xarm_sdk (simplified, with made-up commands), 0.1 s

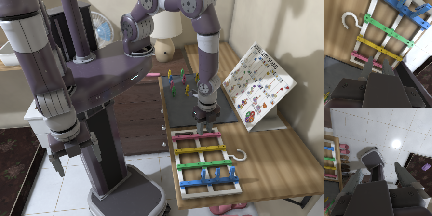R 281 -271 271, 1 0 -100, -34 -94 0, 94. L 404 195 128, 1 0 -100, -43 -90 0, 30. Base. Camera 743 -407 802, -53 56 -63, 74 67 -3
right.set_servo_cartesian([280.8, -270.7, 271.0, -179.8, -0.3, -19.8])
right.set_gripper_position(850)
left.set_servo_cartesian([403.9, 194.6, 127.8, -179.8, -0.8, -25.7])
left.set_gripper_position(273)
base.move(0.0, 0.0, 0.0)

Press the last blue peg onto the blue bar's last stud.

right.set_servo_cartesian([280.5, -270.4, 271.1, -179.9, -0.3, -19.8])
left.set_servo_cartesian([369.2, 239.4, 126.1, -179.9, 0.0, -17.7])
